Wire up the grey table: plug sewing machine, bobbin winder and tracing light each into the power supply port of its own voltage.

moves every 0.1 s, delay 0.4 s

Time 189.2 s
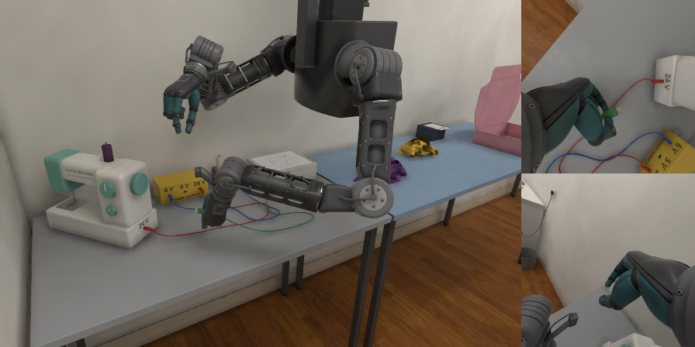C523 R451557460492597476450475417011t515529625i515565625m506543574r490540566e455562574 L456635489469547582513416553002t518466606i518442608m507455563r490457556e566599442

L482506546479521510500e465494520
R500500500 L482506546480520512500e468493521
L482507545481520513500e472494522
L484512543483520514500e478496522
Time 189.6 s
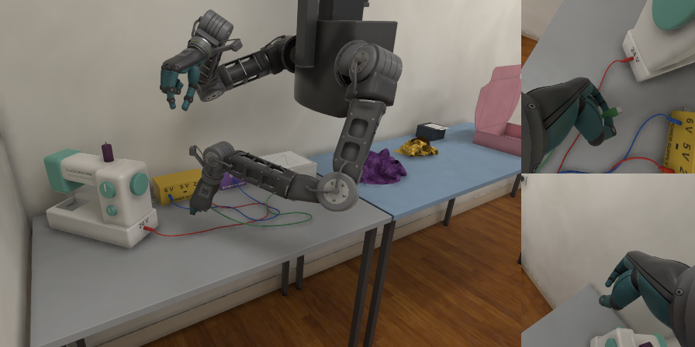C523 R450545459484597479439474425011t515529625i515565625m506543574r490540566e454552565 L449638508486571569538439570002t518466606i518442608m507455563r490457556e548599449

L486516537485519515500e483496519
L489519528487516514500
L491521520490514512500
L494519514493511509500
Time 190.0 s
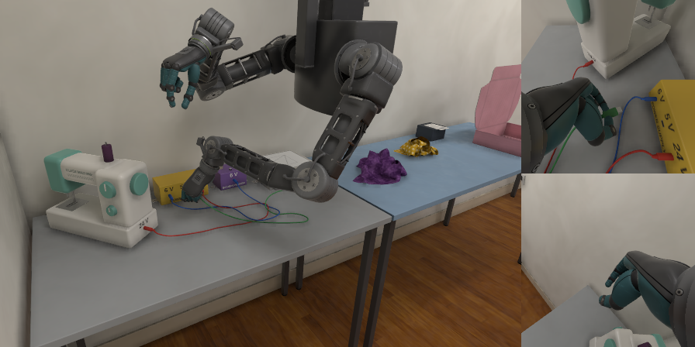C523 R450544459484597480439474425011t515529625i515565625m506543574r490540566e454551565 L442642526490586550567469567002t518466606i518442608m507455563r490457556e535597458

L496514509495507507500
L498507505498504504500
hold
L500501499500500500500
